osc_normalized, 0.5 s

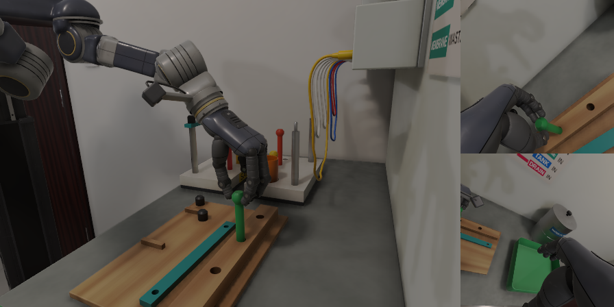R 543 -105 339, 0 0 -100, 100 0 0, 96, tips 15 -12 123, 21 106 124, 4 106 125, -13 107 122, -28 104 102. L 711 194 117, 0 0 -100, -97 -23 0, 19, tips 15 -27 124, 24 -61 126, 6 -61 126, -10 -40 66, -22 -39 60. Base. Camera 1027 -134 312, -69 68 -27, 71 71 -4

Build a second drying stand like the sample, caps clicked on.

[0.000, 0.000, 0.000, 0.000, 0.000, 0.000, -1.00, 0.000, 0.000, 0.000, 0.000, 0.000, 0.000, 0.000, 0.000, 0.000, 0.000, 0.000, 0.000, 0.000, 0.000, 0.000, 0.002, 0.001, 0.068, 0.000, 0.000, 0.000, 0.94, 0.000, -0.054, -0.011, -0.001, -0.001, -0.006, 0.000, 0.013, -0.010, 0.000, 0.000, -0.018, 0.005, -0.008, -0.022, 0.000, 0.000, 0.000]
